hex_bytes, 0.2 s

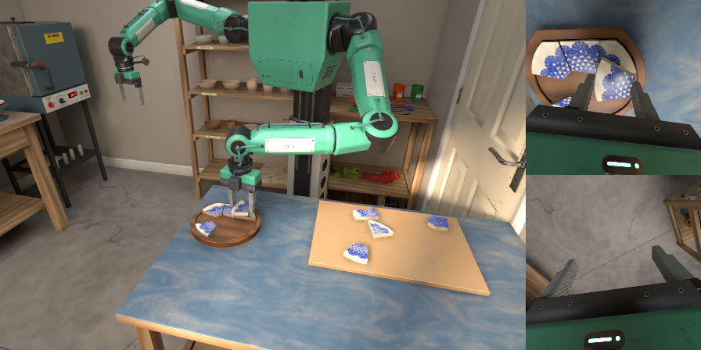R -551 372 1335, 0 100 0, 83 0 -56, 110. L -64 545 802, 1 100 1, 90 0 -43, 53. Base. Camera 611, 0 48 88, 100 1 0

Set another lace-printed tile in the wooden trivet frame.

8008008008008008000006E559F8597FB80064A916800800800
